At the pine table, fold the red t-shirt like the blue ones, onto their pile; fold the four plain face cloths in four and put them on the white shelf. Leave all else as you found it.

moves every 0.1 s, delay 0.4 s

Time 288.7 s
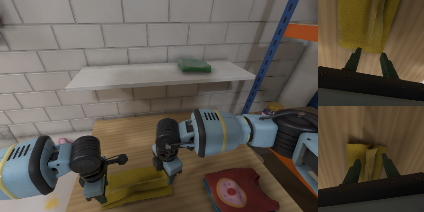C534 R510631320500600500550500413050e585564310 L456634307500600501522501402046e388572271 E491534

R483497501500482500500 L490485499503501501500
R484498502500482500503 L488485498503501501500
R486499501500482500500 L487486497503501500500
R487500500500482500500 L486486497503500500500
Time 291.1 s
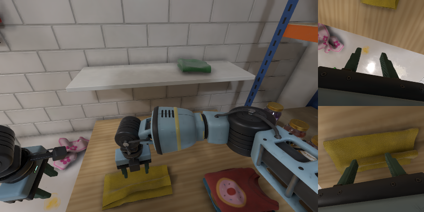C534 R483631322500600500598500522066e558564312 L424608301497598520517520403046e365557243 E491534

R508500507
R510501508500501500500
R510502508
R510503507500501500500
R510503507500502500500
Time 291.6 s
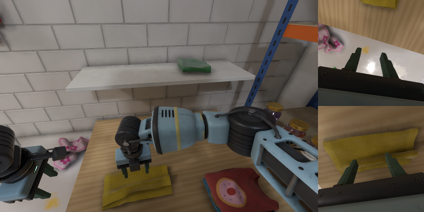C534 R483631323500600500598500522066e558564312 L424608301497598520517520403046e365557243 E491534

R511504507
R511505506500501500500
R511505505500502500500
R511506504
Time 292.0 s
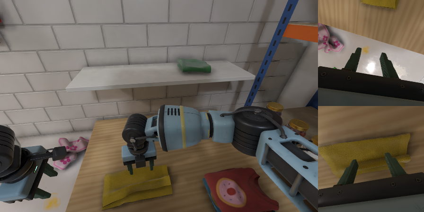C534 R488632326500600500598500520066e562564312 L424608301497598520517520403046e365557243 E491534

R512509502500501500500
R512512501e510502500
R510513500
R509512499
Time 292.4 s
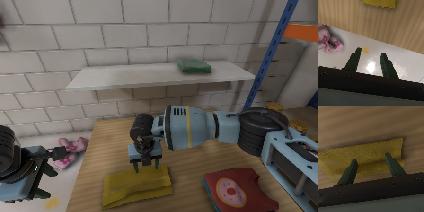C534 R492633329500600500598500518066e566565312 L424608301497598520517520403046e365557243 E491534

R506508494
R503505490
R502502487
R503502485
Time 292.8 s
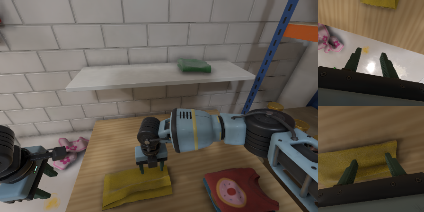C534 R497638329500600500599500517066e570566311 L424608300497598520517520403046e365557243 E491534

R503502485
R502502487
R502503489
R502504490
